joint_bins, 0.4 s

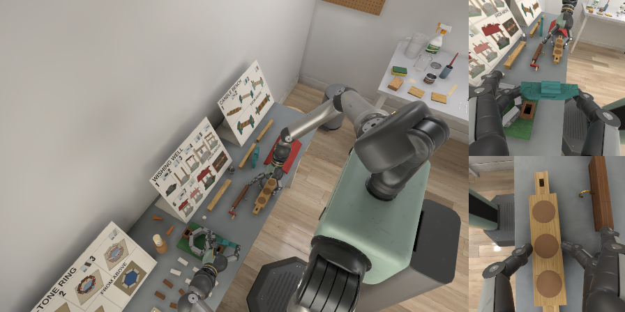R joints 47 60 -97 90 -33 8 111, 383 -262 23, -1 50 -87, 100 0 0, 43, tips 0 -32 144, 23 88 140, 0 29 146, -23 88 140. L joints -2 36 -13 98 -69 3 104, 398 114 154, 11 -86 -50, -99 -15 6, 75, tips 0 50 145, 23 -78 145, 0 -42 143, -23 -78 145. Torso joints 904. Base. Camera 181 453 1295, 28 -52 -81, -87 -50 1

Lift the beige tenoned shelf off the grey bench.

141 135 130 155 117 115 144 55 128 126 128 128 124 130 128 130 128 128 124 130 146 114 110 103 130 123 118 121 128 128 128 128 128 128 128 128 128 128 128 128 128 128 128 128
